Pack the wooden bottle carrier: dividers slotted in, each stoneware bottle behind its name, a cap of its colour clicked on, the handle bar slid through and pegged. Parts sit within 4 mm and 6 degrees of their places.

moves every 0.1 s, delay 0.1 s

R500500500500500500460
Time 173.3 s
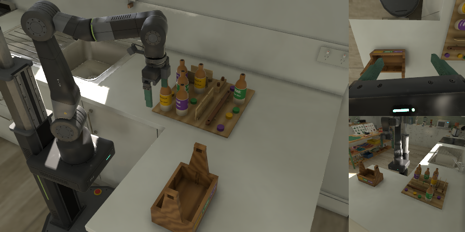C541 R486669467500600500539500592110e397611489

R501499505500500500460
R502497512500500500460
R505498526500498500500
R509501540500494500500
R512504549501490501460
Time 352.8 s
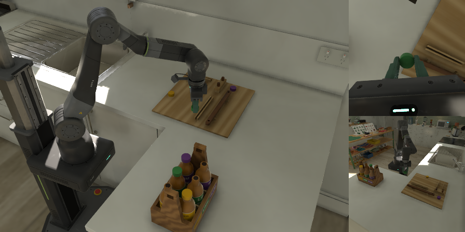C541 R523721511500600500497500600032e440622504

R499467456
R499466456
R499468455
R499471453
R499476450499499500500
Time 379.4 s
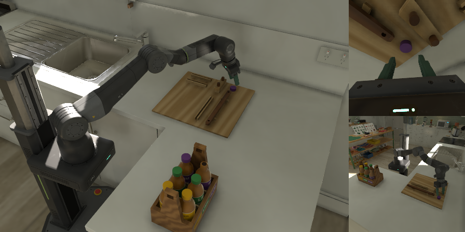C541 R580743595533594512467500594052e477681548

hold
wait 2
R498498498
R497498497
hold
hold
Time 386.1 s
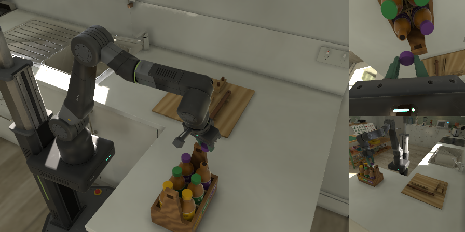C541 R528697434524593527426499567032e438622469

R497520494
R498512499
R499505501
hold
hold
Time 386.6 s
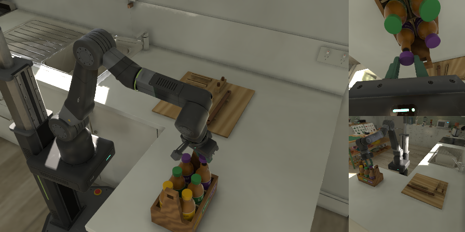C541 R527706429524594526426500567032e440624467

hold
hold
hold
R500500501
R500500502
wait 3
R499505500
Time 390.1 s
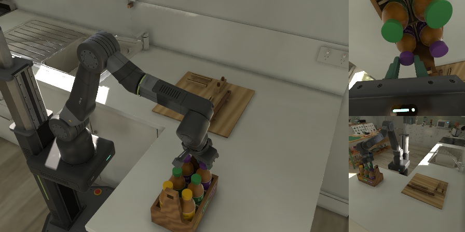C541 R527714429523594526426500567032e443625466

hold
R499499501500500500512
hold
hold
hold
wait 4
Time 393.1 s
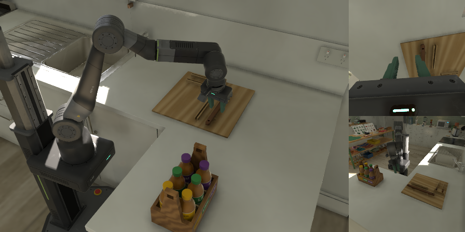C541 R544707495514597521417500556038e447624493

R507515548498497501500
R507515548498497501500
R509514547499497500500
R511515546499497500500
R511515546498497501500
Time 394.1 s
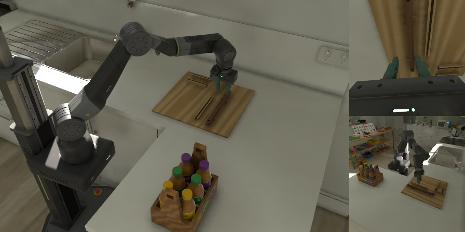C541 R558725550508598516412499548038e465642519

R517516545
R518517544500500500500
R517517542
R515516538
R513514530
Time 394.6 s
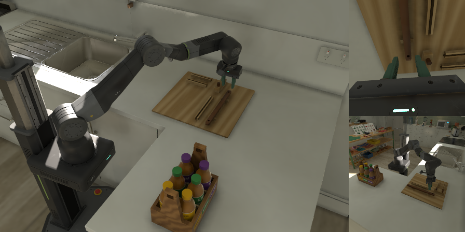C541 R568735575507599515412499548038e476663534

R508512520
R504508510
R501503504
hold
hold
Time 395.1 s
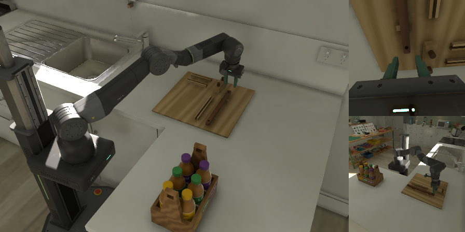C541 R572740583508598516412499548038e480678540

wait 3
R498498498
hold
R498498499
hold
hold
R498507500
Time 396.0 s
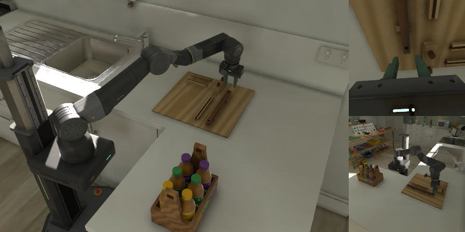C541 R572740582508598516412499548038e480678540

R498516500500500499500
R498522500
R499523499
R499519499
R498512499
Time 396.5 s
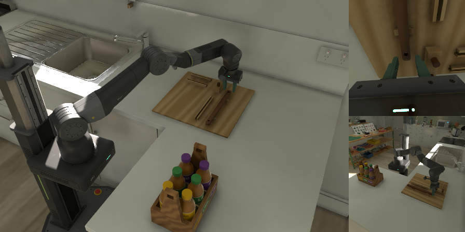C541 R572749583509598516412500548038e480679541

R498505500
hold
hold
R499498499500500500462
hold
hold
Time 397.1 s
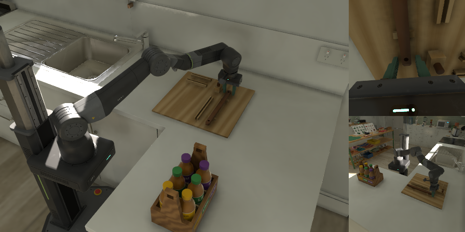C541 R572753583508598516412500548038e481680541

hold
hold
hold
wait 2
R498492498
R497483495
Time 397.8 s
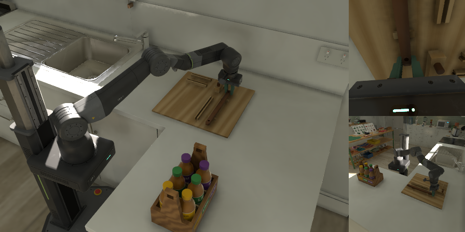C541 R572753583508598516412500548019e481680541

R496471486
R494465476
R493466469
R492471465
R491475460499499500500
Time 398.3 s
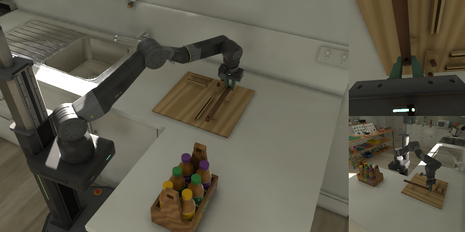C541 R570739573509598516412500548019e477667535

R491477455
R490477453
R490477454
R490477454500499501500
R491477453
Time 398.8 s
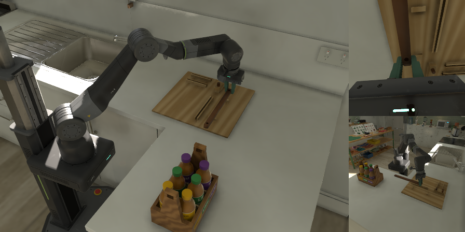C541 R565725547509598516412500547019e471650521

R491477453
R490478454
R490479455
R491481456499499500500
R492485462
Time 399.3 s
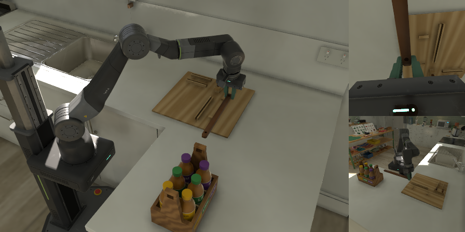C541 R560714522508598516411500546019e465639508

R493489470
R495494480500500500500
R497498488
R498500494
hold
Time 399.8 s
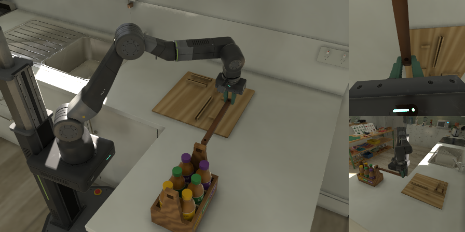C541 R558710510508598516411500545019e462635501

hold
R497499496
R495499492
R494498489
R493498489
R493499489
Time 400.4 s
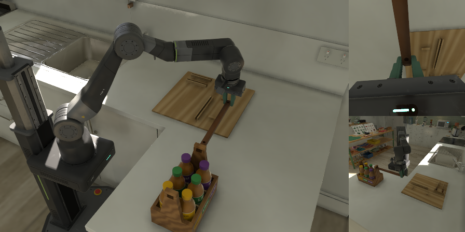C541 R557710507508598516411500545019e461634499

R493499488
R490499482
R487499476
R485498472
R484499470
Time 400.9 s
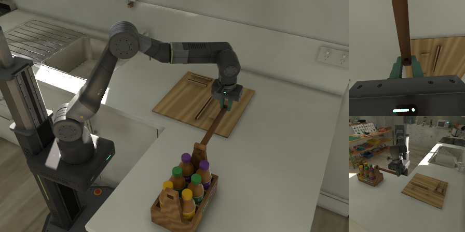C541 R552710498508598516411500545019e457631496

R483499469
R483499469
R483499469
R483499469
R483499469
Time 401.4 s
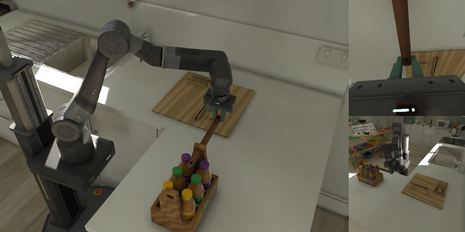C541 R544710482508598517411500545019e451627489

R484498470
R484499470
R485499472
R488499479
R492499487
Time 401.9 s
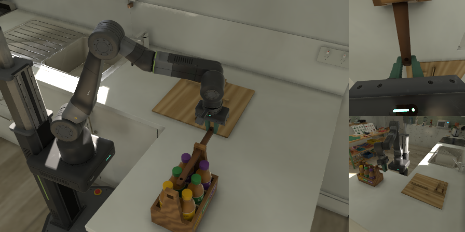C541 R536710465508598517411500545019e446624483

R496499494
hold
hold
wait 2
R499499501
hold
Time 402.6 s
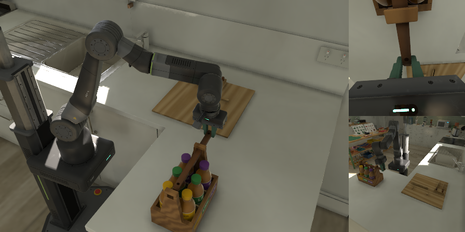C541 R534710462508598516411500545019e445624481

hold
hold
R497499496
R495499492499501500500
R494499490
R493499489
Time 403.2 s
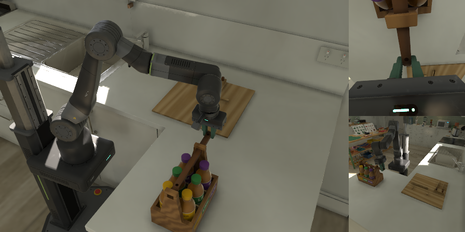C541 R533710460508598516411500546019e445624481

R493499488
R493499487
R491499483
R489499480
R490499484
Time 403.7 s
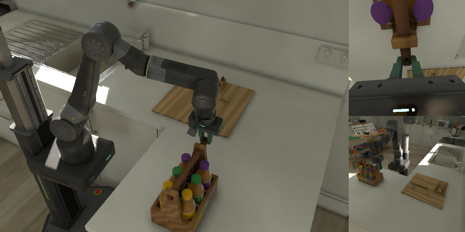C541 R530710453508598516411500546019e443623478

R493499490
R496499496
hold
R499499500
hold
R499499500500500500512
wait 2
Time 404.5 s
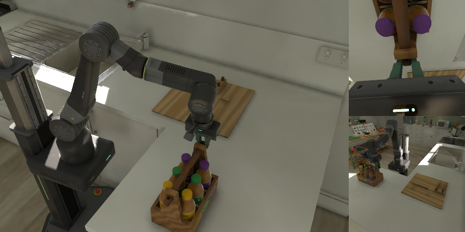C541 R527710448508598516411500546019e442623477

hold
hold
hold
R499492500
R499485502
R501485510
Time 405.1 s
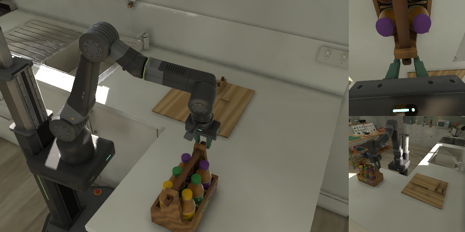C541 R527710448508598516411500546031e442623477

R504489520
R507495534
R509500545
R510504551
R510505551
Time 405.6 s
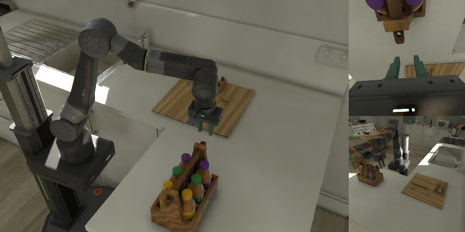C541 R530705462508598516411500546031e441622482

R510505550
R509505550
R510506550
R510506550
R510506549
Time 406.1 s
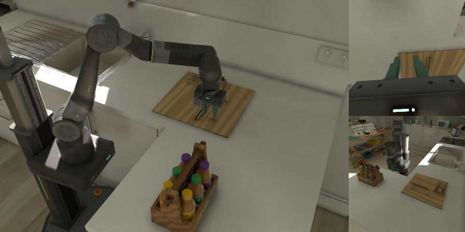C541 R536708490508598515411500546031e443623492

R509506549501500499500
R509508549502501499500
R509508549
R509511549
R509514548
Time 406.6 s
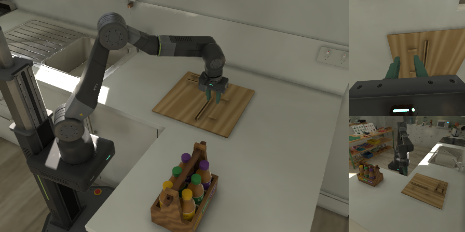C541 R543713518509598516412500547031e449627503

R509515547
R509513547
R508512548
R508512548
R509512548
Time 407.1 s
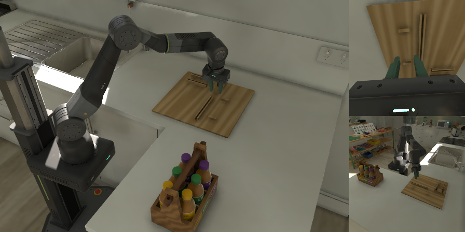C541 R548721545509598516412500547031e457635516

R510512548500500500500
R509512548
R509512548
R509512547500500500500
R509512546
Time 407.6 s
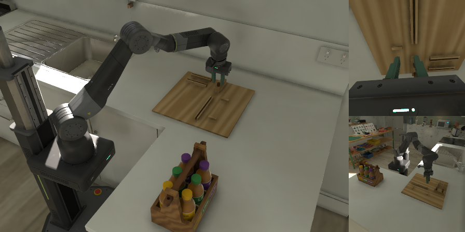C541 R554728572508598516412500547031e465648531

R507512541
R505511534
R504509522
R502507512
R500503504
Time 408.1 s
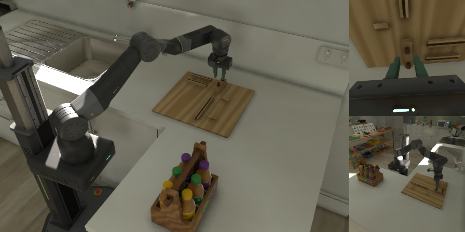C541 R559735592508598516412500547031e471665543

hold
hold
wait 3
R498498499
hold
hold
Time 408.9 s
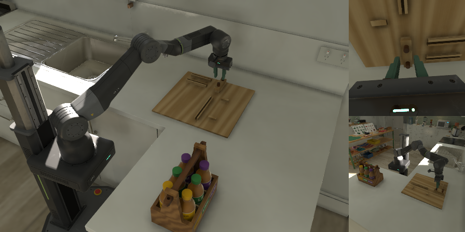C541 R559736593508598516412500547031e471666544

R499499499
hold
R499503499
R498511499
R499517499
R499520500
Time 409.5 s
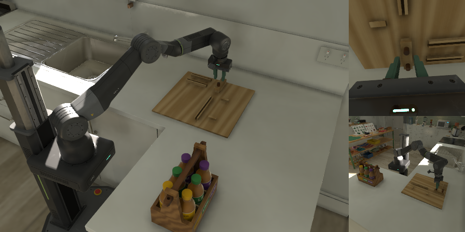C541 R559739593508598516412500547031e471666544

R499518500
R498513499
R498507499
hold
hold
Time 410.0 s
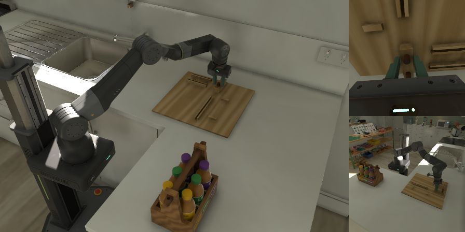C541 R559747593508598516412500547031e472668545

R499499500499500500469
hold
hold
R499498499
hold
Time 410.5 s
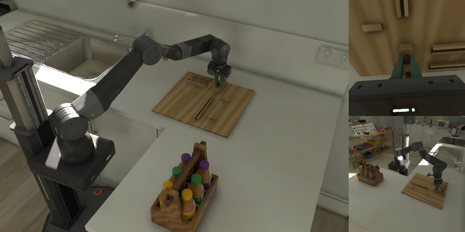C541 R559747593508599515412500547015e472669545

hold
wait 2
R498492499
R498484499
R498479498
R498477494
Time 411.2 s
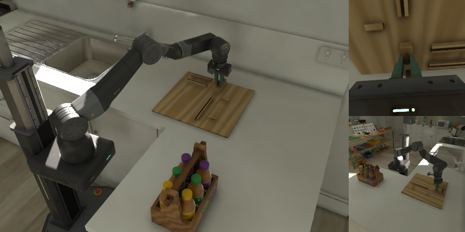C541 R559744593508599515412500547014e472668545

R495478480
R492480466
R489480456
R488481453500499500500
R488482452
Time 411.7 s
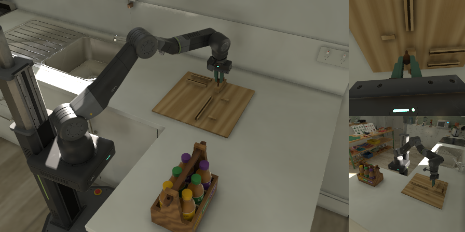C541 R556733580508598515412500547014e467654536

R488484452
R488484451
R488483451
R488483451
R488484451
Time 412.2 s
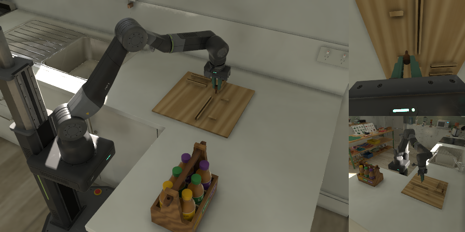C541 R550724553508598516411500546014e459639520

R488484451
R488484451
R488484451
R488484451
R488484451
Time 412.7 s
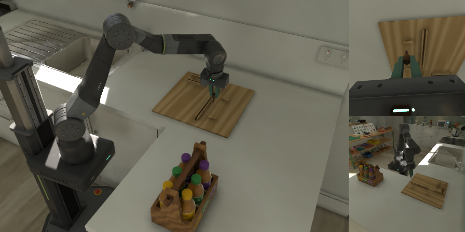C541 R544716526508598516411500546014e451629507

R488485451499499500500
R488485451
R488485451
R488484451
R488485451
